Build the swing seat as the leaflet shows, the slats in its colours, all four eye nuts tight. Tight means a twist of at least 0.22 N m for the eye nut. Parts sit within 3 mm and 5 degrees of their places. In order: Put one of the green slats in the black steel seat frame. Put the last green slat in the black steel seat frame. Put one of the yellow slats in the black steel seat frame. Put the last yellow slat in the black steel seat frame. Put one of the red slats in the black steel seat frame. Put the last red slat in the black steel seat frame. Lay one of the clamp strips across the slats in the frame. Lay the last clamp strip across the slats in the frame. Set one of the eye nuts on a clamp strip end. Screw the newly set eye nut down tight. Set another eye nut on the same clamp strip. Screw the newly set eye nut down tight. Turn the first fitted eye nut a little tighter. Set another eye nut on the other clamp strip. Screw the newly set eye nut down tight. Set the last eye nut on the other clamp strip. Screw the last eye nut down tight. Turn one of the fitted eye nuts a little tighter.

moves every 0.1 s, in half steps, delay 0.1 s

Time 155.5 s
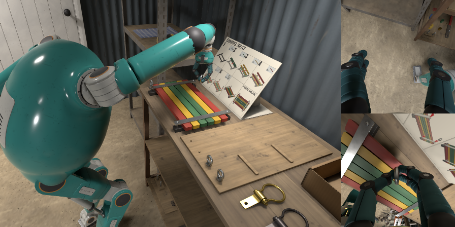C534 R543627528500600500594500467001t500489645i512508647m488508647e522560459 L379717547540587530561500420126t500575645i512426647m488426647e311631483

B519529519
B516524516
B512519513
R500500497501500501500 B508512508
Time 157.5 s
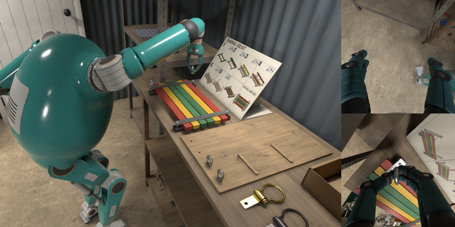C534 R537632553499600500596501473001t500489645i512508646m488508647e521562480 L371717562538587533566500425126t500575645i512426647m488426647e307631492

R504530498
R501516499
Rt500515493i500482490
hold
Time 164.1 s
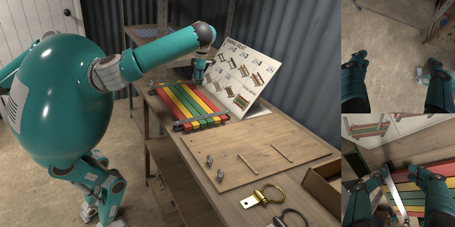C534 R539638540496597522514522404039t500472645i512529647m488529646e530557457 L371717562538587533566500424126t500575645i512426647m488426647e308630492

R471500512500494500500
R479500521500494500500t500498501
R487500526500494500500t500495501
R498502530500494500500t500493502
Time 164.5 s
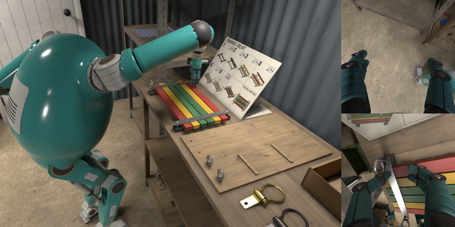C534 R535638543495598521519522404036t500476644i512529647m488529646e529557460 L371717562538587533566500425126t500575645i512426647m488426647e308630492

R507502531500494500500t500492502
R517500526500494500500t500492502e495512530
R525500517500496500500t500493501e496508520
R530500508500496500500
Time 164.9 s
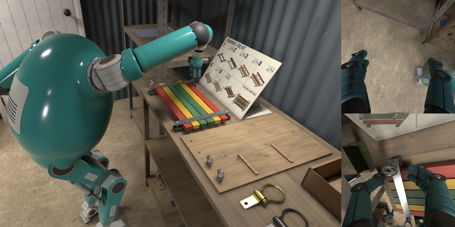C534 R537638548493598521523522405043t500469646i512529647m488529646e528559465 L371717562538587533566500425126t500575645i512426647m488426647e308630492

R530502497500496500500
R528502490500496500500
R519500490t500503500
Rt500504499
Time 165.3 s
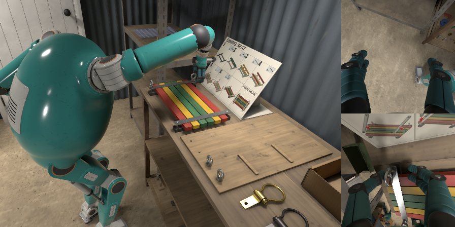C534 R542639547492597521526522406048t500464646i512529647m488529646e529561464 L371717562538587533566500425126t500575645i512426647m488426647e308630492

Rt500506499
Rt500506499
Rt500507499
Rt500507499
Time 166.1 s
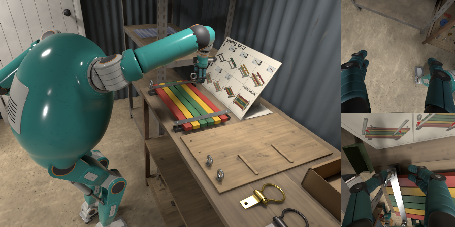C534 R543639547493597521526522406042t500470646i512529647m488529646e529561464 L371717562538587533566500425126t500575645i512426647m488426647e308630492

hold
Rt500505499
R502500491499498499500
R506500481499496499500
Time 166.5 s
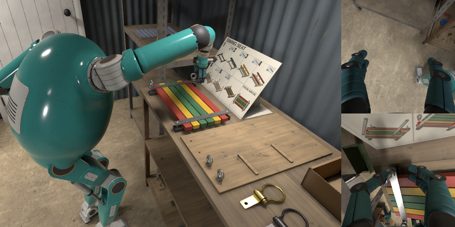C534 R543639547493598521526522406041t500470646i512529647m488529646e529561464 L371717562538587533566500425126t500575645i512426647m488426647e308630492

R504500474500496500500t500504498
R498500472500494500500
R487500475500494500500
R479500484500494500500
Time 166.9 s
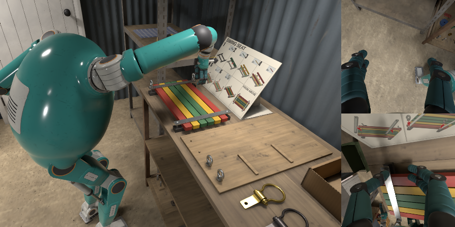C534 R543639541492598521530522407038t500474644i512529647m488529646e530560459 L371717562538587533566500425126t500575645i512426647m488426647e308630492

R473500495500494500500t500499501
R473500503500494500500t500498501
R475500513500494500500t500496502
R480500522500494500500t500494502
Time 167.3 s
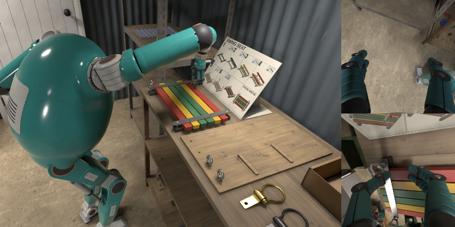C534 R538639541492598520534522408036t500476644i512529647m488529646e530559458 L371717562538587533566500424126t500575645i512426647m488426647e308630492

R488500529500494500500t500493502
R499500531501494501500t500492502
R510500531500494500500t500492501
R520500526500496500500
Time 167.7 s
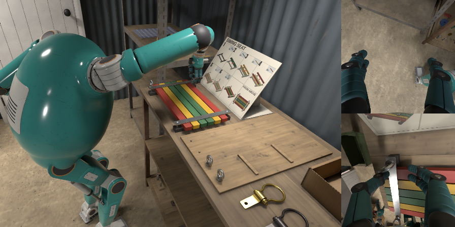C534 R537639546490598520538522410041t500471646i512529647m488529646e529561464 L371717562538587533566500425126t500575645i512426647m488426647e308630492

R525500517500496500500t500495501
R532500507500496500500
R531500495500496500500
R528502487500496500500t500502500
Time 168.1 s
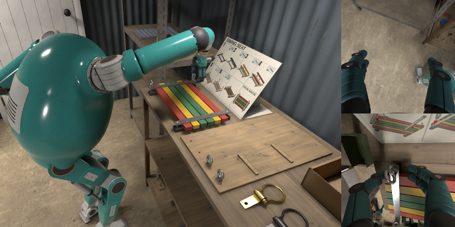C534 R542639548489598519541522412047t500464647i512529647m488529646e529564466 L371717562538587533566500425126t500575645i512426647m488426647e308630492

R521502479500496500500t500504499
R513502474500494500500t500506499
R504502471500494500500t500507498
R493500472500496500500t500508498
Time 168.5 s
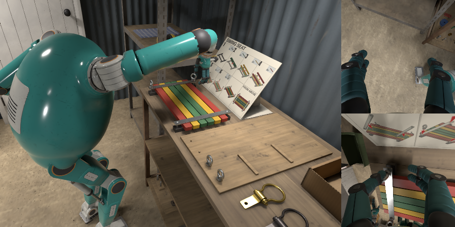C534 R545639544489597520545523414047t500465646i512529647m488529646e531564462 L371717562538587533566500425126t500575645i512426647m488426647e308630492

R483500477500494500500t500508498
R474500487500494500500t500506499
R470500500500494500500t500502500e496486499
R474500511500494500500t500499501
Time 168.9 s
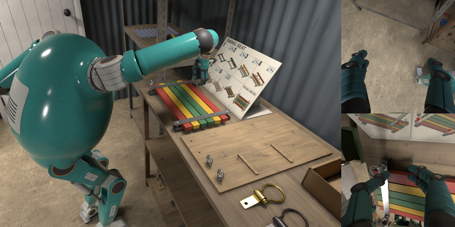C534 R541639541488597519548522415036t500476644i512529647m488529646e531562459 L371717562538587533566500424126t500575645i512426647m488426647e308630492

R478500518500494500500t500496501
R485500526500494500500t500494502
R495500530500494500500t500493502
R505500531500494500500t500492502
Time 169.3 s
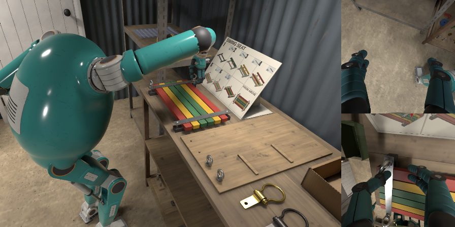C534 R537639545487597518552522417037t500475645i512529647m488529646e530563463 L371717562538587533566500425126t500575645i512426647m488426647e308630492

R516502527500494500500t500492501
R524502521500496500500t500493501
R529500510500496500500
R531500501500496500500
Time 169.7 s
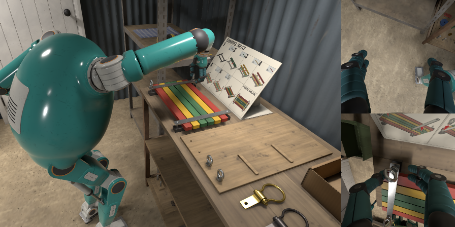C534 R541639550486597518555523420046t500465646i512529647m488529646e529566468 L371717562538587533566500425126t500575645i512426647m488426647e308630492

R528502490500496500500t500502500
R523502480500496500500t500504499
R517502475500496500500t500505499
R507500471499494499500t500507499
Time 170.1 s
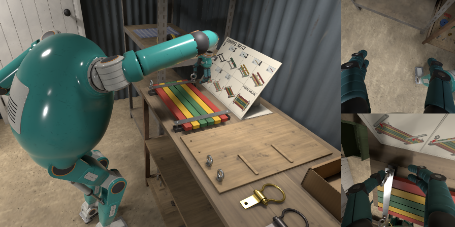C534 R546639547485597518558523422048t500464646i512529647m488529646e530567467 L371717562538587533566500425126t500575645i512426647m488426647e308630492

R496500472499494499500t500508499
R484500475500494500500t500508499
R475502486500494500500t500505499
R471500496500494500500
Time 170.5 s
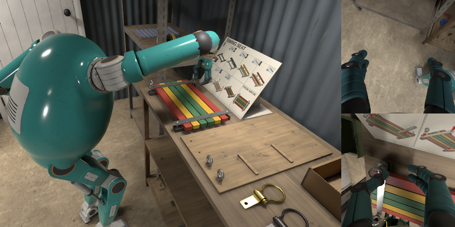C534 R544639542485598517561522424038t500474645i512529647m488529646e531566462 L371717562538587533566500424126t500575645i512426647m488426647e308630492

R472500507500494500500t500499500
R475500516500494500500t500497501
R482500524499494501500t500495501
R489500530499494501500t500493501
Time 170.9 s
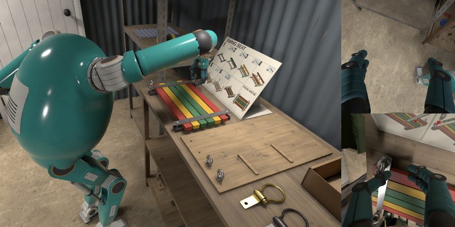C534 R539639544485598516564522427036t500476644i512529647m488529646e530565463 L371717562538587533566500424126t500575645i512426647m488426647e308630492

R499500531501494501500t500492501
R510500531503494500500t500492501
R513500525500488497500t500494501
R505498515494476495500t500496501
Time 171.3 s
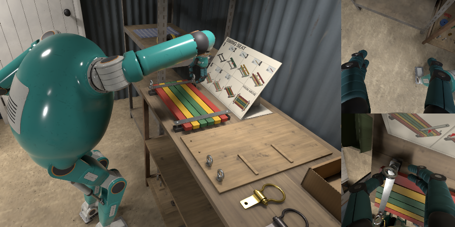C534 R540639550484598515569522431044t500467645i512529647m488529646e529568470 L371717562538587533566500425126t500575645i512426647m488426647e308630492

R495496512492462491500t500499501
R489494512491448486500t500501500e477498544
R487492512490434481500t500503500e473488543
R485492514492424476500t500503499
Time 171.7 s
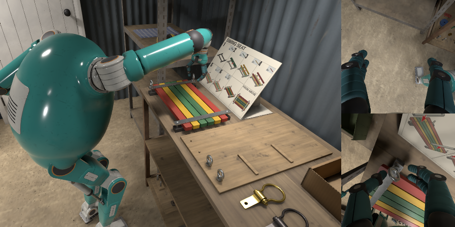C534 R538638552490599504592510461044t500467646i512529647m488529646e524568478 L371717562538587533566500425126t500575645i512426647m488426647e308630492

R488494511493436481500
R493498505495470490500
R499498501500492497500t500501500
hold
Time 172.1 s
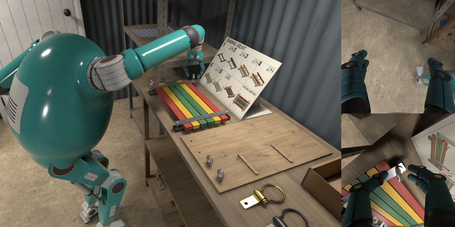C534 R537637553499600499599501490042t500469645i512529647m488529646e522566481 L371717562538587533566500425126t500575645i512426647m488426647e308630492

hold
hold
R501502501500502500500t500505500i500495500m500495500
R501502501500504500500
R501500501501504501500t500505500i500494500m500495500
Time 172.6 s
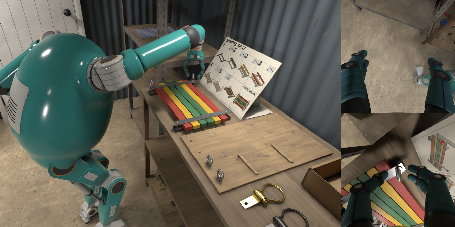C534 R537637553499600499599501489037t500472645i512527647m488527646e522567481 L371717562538587533566500425126t500575645i512426647m488426647e308630492

R500500500503504500500t500505500i500495500m500495500
R500500500501504499500t500504500i500495500m500495500
R500500500500504500500t500504500i500495500m500495500
R500500500499504501500t500504500i500495500m500495500
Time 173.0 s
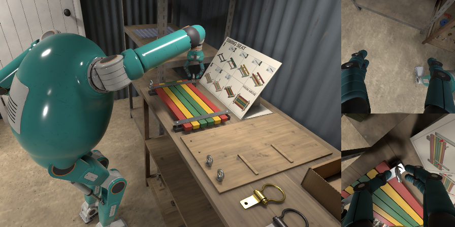C534 R537637553499600500599501486025t500478645i512521647m488521646e522566481 L371717562538587533566500425126t500575645i512426647m488426647e308630492

R500500500500506500500t500504500i500494500m500495500
R499500501500508500500t500504500i500494500m500495500
R500500500500508500500t500504500i500494500m500495500
R500500500500508500500t500504500i500494500m500495500
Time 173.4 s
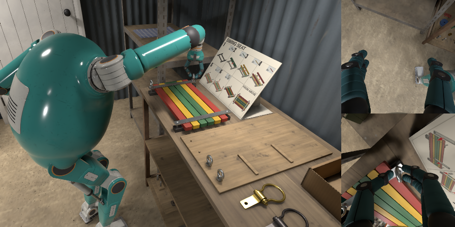C534 R537637553499600500598501481015t500483645i512514647m488515647e522566481 L371717562538587533566500425126t500575645i512426647m488426647e308630492

R500500500500510500500t500504500i500494500m500500499
R500500500500512500500t500504501i500494500m500501500
R500500500500514500500t500504501i500494500
R500500500500520500500t500501500i500498500
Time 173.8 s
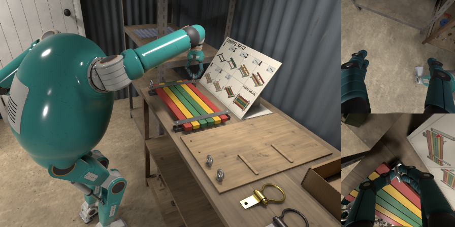C534 R537637553499600500596501473007t500487646i512507647m488515647e522566481 L371717562538587533566500425126t500575645i512426647m488426647e308630492

R500500500500526500500t500512494i500491495m500489496
R500500500500532500500t500524485i500482489m500478490
R500500500500536500500t500532478i500475484m500472485
R499498501500536500500t500527481i500474484m500477488
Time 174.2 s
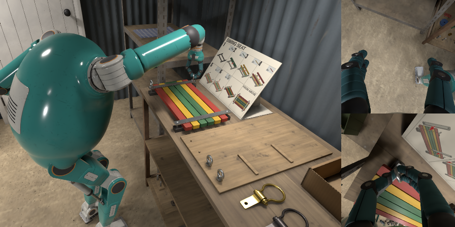C534 R538638553499600500589501454000t500493643i512506646m488509645e522566481 L371717562538587533566500425126t500575645i512426647m488426647e308630492

R497494503500536500500t500526483i500473484m500481490
R497494503501538501500m500482491
R497494503501538501500
R499494504501536501500
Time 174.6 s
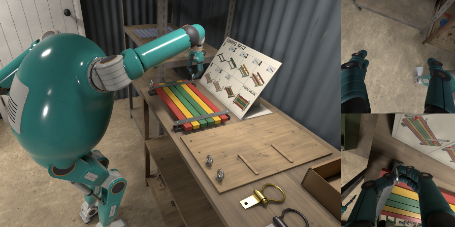C534 R538638553500600499572500431000t500494643i512505645m488508644e521565481 L371717562538587533566500425126t500575645i512426647m488426647e308630492

R499494504501534501500
R499494504503528503500e497492500
R499494504503518503500
R499494504501514501500
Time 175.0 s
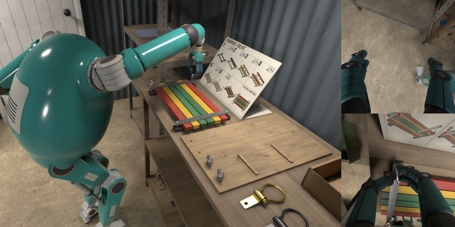C534 R538638552500600499555499417000t500494643i512505645m488508644e521564482 L371717562538587533566500425126t500575645i512426647m488426647e308630492

R499494504501512501500
R499494504503512503500
R499494504504514501500
R499494504503514500500
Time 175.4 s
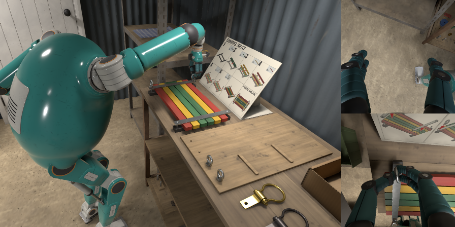C534 R538638552499600499547499412000t500494643i512505645m488508644e521564481 L371717562538587533566500425126t500575645i512426647m488426647e308630492

R499494504501512501500
R499494504503512503500
R499494504504512501500
R499494504503512500500t500525484i500472484
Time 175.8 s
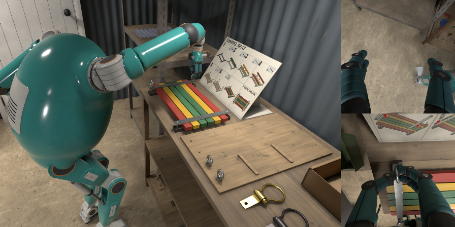C534 R538638552499600499539499408000t500494643i512505645m488508644e521564481 L371717562538587533566500425126t500575645i512426647m488426647e308630492

R499494504501514501500
R499494504501522501500
R499494504504530501500
R499494504504526501500
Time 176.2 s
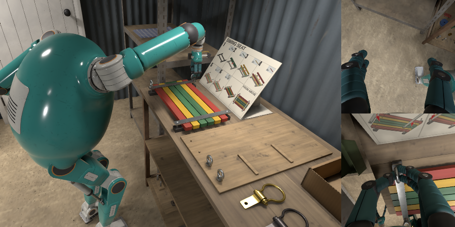C534 R538638552500600499525499403000t500494643i512505646m488508644e520563482 L371717562538587533566500425126t500575645i512426647m488426647e308630492

R500494506501518501500
R500494506501514501500
R500494506504514501500
R500494506504512501500
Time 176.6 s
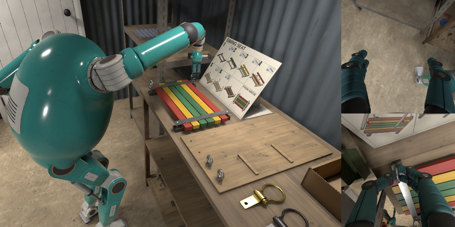C534 R538638552499600498512499401000t500494643i512505646m488508644e520563482 L371717562538587533566500425126t500575645i512426647m488426647e308630492

R500494506503512500500i500472483
R500494506503512500500
R500494506503512500500
R500494506503514500500
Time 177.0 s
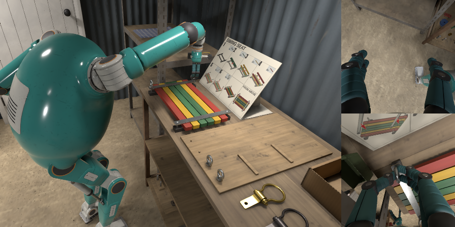C534 R538638552499600499503499400000t500494643i512505646m488508644e520563482 L371717562538587533566500425126t500575645i512426647m488426647e308630492

R500494506503514500500
R500494506504512501500
R500494506504514501500
R500494506503524500500e497488500
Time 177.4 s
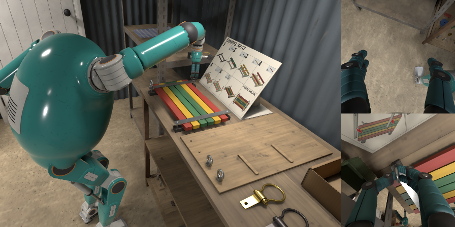C534 R538638552499600499493499400000t500494643i512505646m488508644e520563482 L371717562538587533566500425126t500575645i512426647m488426647e308630492

R499494504503532500500
R502494504503536500500
R502494504503536500500
R502494504503528500500
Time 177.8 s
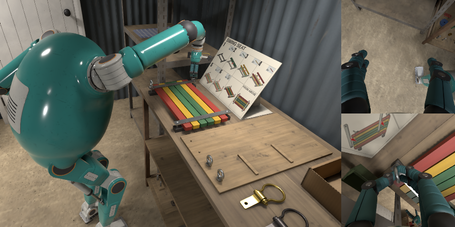C534 R538638552499600498470498404000t500494643i512505646m488508644e519561482 L371717562538587533566500424126t500575645i512426647m488426647e308630492

R502494504503518500500
R502494504504514498500
R502494504504514498500
R502494504503514500500
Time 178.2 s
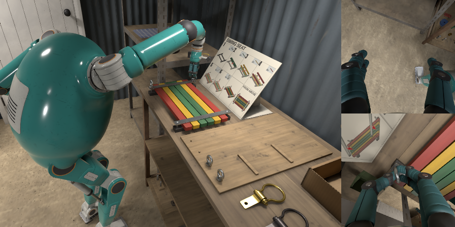C534 R538638551499600499458499409000t500493643i512505645m488508645e519561482 L371717562538587533566500425126t500575645i512426647m488426647e308630492

R502494504503514500500
R502494504503514500500
R500500500500498500500
hold
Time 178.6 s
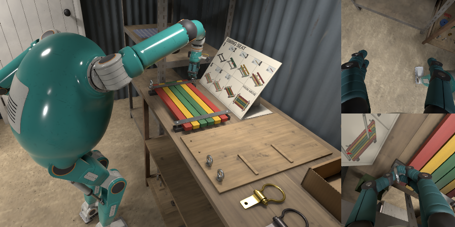C534 R538638551498600499451498413000t500493643i512504645m488509645e519561482 L371717562538587533566500425126t500575645i512426647m488426647e308630492

hold
hold
Ri500472482
R500498500503504500500
R501496501503514500500
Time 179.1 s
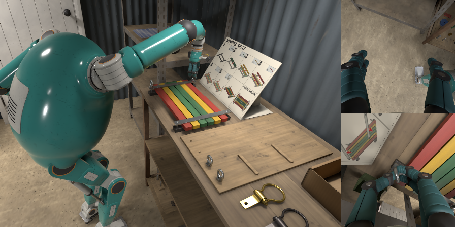C534 R538638551499600499453498412000t500493643i512504645m488508644e519561482 L371717562538587533566500425126t500575645i512426647m488426647e308630492

R503494503504524498500
R503492503504530498500
R503492503503528500500
R503494503503518500500
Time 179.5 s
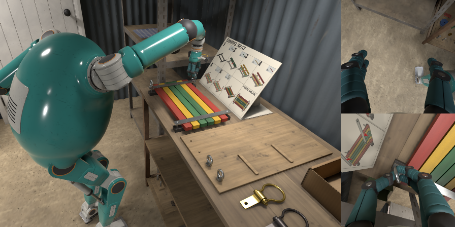C534 R538638551498600499438498422000t500493643i512504645m488509645e519560482 L371717562538587533566500425126t500575645i512426647m488426647e308630492

hold
hold
R503494503501512499500
R503492503501520499500
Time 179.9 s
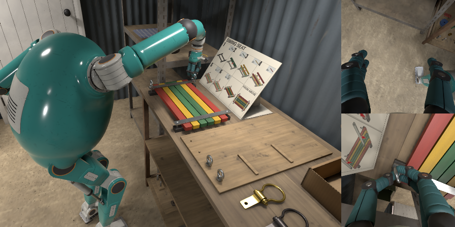C534 R538638551498600500434498425000t500493643i512504645m488510645e519560482 L371717562538587533566500425126t500575645i512426647m488426647e308630492

R503492503501516499500i500473483m500479489
R503494503
hold
hold
R503494503503494497500t500514493i500486493m500488495
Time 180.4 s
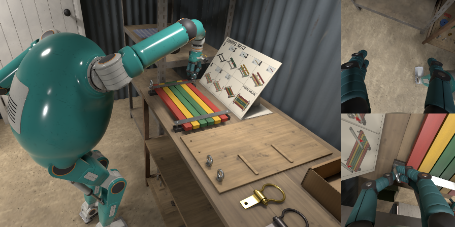C534 R538638551498600499429498429000t500493643i512503645m488510645e519560482 L371717562538587533566500425126t500575645i512426647m488426647e308630492

R503492503503486497500t500499500i500499500m500499500
R503492503503482500500t500498500i500501500m500502500
R503494503503482500500t500498500i500502499m500503500
R503496503501486499500t500497500i500502499m500503500
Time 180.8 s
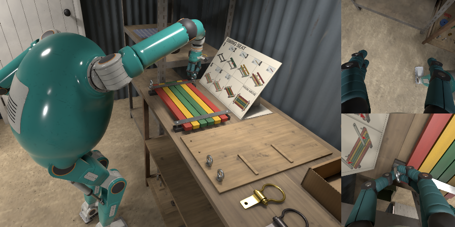C534 R538638552498600500437499422002t500490644i512507647m488512646e519560481 L371717562538587533566500425126t500575645i512426647m488426647e308630492

R501494501501488499500t500492500i500510499m500508500
R500488500t500486501i500517500m500513501
R500480500500498500500i500516500m500510501
R500470500i500508501m500504501
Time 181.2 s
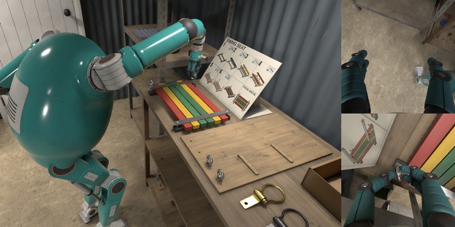C534 R538636552499600501443500418024t500480645i512519646m488522646e519559481 L371717562538587533566500425126t500575645i512426647m488426647e308630492

R497464497500496500500
R481470491500474500500
R461484484500450500500
R451492480500436500500e504472471
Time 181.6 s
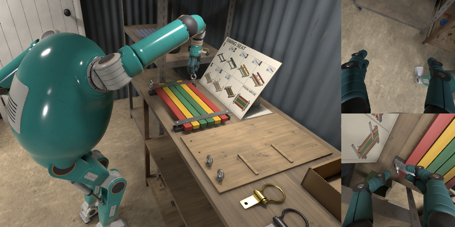C534 R535629551499600501455500411031t500475645i512524647m488524647e519554478 L371717562538587533566500425126t500575645i512426647m488426647e308630492

R445490478500428500500
R443490476500426500500
R442490478500424500500
R442490478500424500500
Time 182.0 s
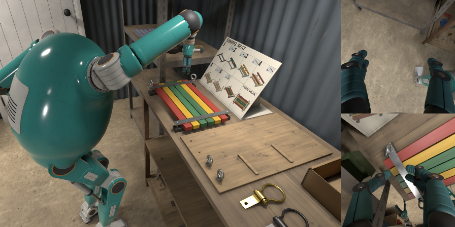C534 R523627545499600501507501400031t500475645i512524647m488524647e521550472 L371717562538587533566500425126t500575645i512426647m488426647e308630492

R442492478500426500500
R443494476501426499500e503486479
R442494475501426499500e500486484
R441494477500426500500e501490487
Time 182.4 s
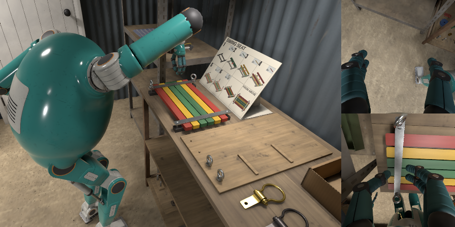C534 R511626540500600501560501420031t500475645i512524647m488524647e521547467 L371717562538587533566500425126t500575645i512426647m488426647e308630492

R441498477500426500500
R438500477500426500500
R436500475500426500500
R439500475500426500500
